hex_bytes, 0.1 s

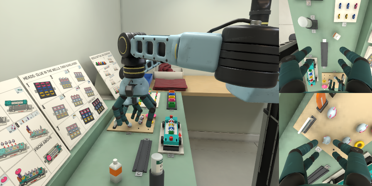R -52 395 905, 0 100 0, 83 0 56, 36, tips 19 -26 131, 19 26 131, -19 26 131, -19 -26 131. L -17 249 565, 0 100 0, -99 0 14, 69, tips 19 43 131, 19 -43 131, -19 -43 131, -19 43 131. Base. Camera 450, 0 28 96, 100 1 0

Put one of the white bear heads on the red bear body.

8127FE7F980E81772AAC880080080080080080080080080080080080080080080080080080060B800800800800800800800800800800800800800800800
